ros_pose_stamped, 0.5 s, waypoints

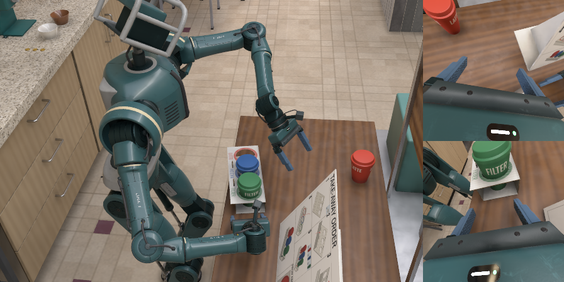R 378 -188 42, -21 83 -52, 97 24 -2, 85. L 528 7 150, 55 -29 -78, -48 -88 0, 110. Base. Camera 521 -1232 1250, -17 75 -64, 98 18 -6
right_pose: {position: {x: 0.3780, y: -0.1881, z: 0.0419}, orientation: {x: -0.543, y: -0.682, z: -0.295, w: 0.391}}
right_gripper: {position: 0.0850}
left_pose: {position: {x: 0.5280, y: 0.0075, z: 0.1496}, orientation: {x: 0.915, y: -0.233, z: 0.319, w: 0.080}}
left_gripper: {position: 0.1097}
base: {forward: 0.0000, left: 0.0000, turn_left: 0.000}

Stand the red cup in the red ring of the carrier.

right_pose: {position: {x: 0.3778, y: -0.1879, z: 0.0414}, orientation: {x: -0.543, y: -0.682, z: -0.295, w: 0.392}}
left_pose: {position: {x: 0.7210, y: 0.0821, z: 0.1462}, orientation: {x: 0.918, y: -0.120, z: 0.373, w: 0.055}}
base: {forward: -0.0001, left: 0.0001, turn_left: 0.000}
